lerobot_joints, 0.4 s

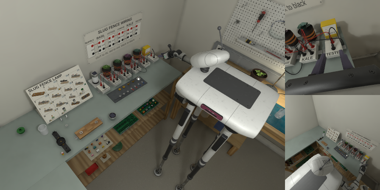R joints 100 90 -91 100 -92 33 3, 754 -404 961, 83 -2 -56, -3 -100 -1, 40. Torso joints 615. Base. Camera -95 968 2166, 39 -53 -76, -74 -67 9
{"j1.pos": 100.4, "j2.pos": 89.7, "j3.pos": -91.0, "j4.pos": 100.0, "j5.pos": -92.3, "j6.pos": 33.2, "j7.pos": 2.8, "grip.pos": 37, "t1.pos": 614.5, "forward.pos": 0.0, "left.pos": 0.0, "turn_left.pos": 0.0}

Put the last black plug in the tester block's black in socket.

{"j1.pos": 110.4, "j2.pos": 93.2, "j3.pos": -84.4, "j4.pos": 108.0, "j5.pos": -84.3, "j6.pos": 38.6, "j7.pos": -0.4, "grip.pos": 37, "t1.pos": 614.5, "forward.pos": 0.0, "left.pos": -0.1, "turn_left.pos": 0.0}
